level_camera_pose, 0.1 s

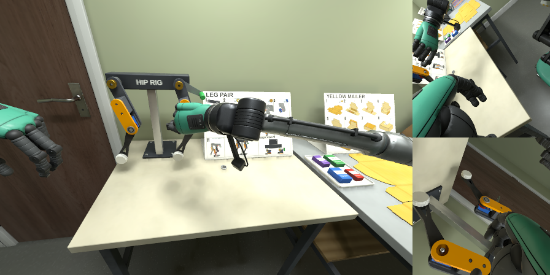R -45 169 420, -14 18 97, -97 19 -17, 31, tips 16 15 107, 16 78 108, 6 43 74, -10 40 66, -21 39 60. L -329 202 217, 1 100 0, -99 1 -13, 52, tips 15 -13 124, 24 -80 125, 6 -80 125, -10 -40 66, -22 -39 60. Base. Camera 405, 2 48 88, 100 -4 0
R489542355486518597403519483031t500500500i500500500m500500500r500500500l500500500 L418550304501600500401501487052t500500500i500500500m500500500r500500500l500500500 B500500500

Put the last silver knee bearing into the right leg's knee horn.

R495549353487543589402505484030t500501500 L418550304501600500401501487053
